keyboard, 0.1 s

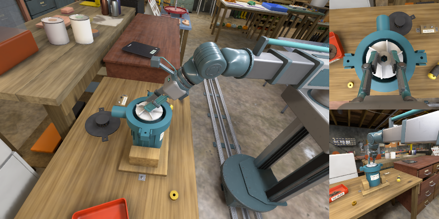R -9 356 400, -64 77 5, 8 0 100, 28. Base. Camera 607, 8 69 72, 99 -11 0

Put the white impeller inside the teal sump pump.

> f2 x28
